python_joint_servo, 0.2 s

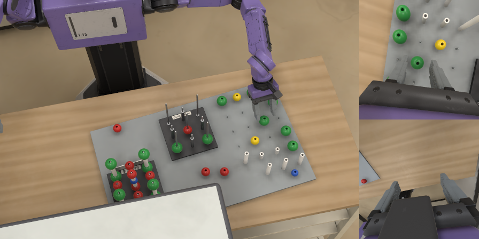R joints 155 -3 -23 77 42 -98 8, 528 -363 1089, 0 0 -100, 0 -100 0, 94. L joints 149 101 38 103 49 89 -10, 490 543 878, 41 7 -91, 17 -99 0, 49. Torso joints 650. Base. Camera 1349 202 2542, -47 2 -88, 13 99 -4
right.servo_j([2.714, -0.051, -0.406, 1.340, 0.734, -1.712, 0.137])
right.gripper.move(0.094)
left.servo_j([2.606, 1.761, 0.664, 1.795, 0.863, 1.556, -0.174])
left.gripper.move(0.049)
torso.move(0.650)
base.move(0.000, 0.000, 0.000)

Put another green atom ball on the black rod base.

left.servo_j([2.599, 1.771, 0.644, 1.794, 0.859, 1.521, -0.161])
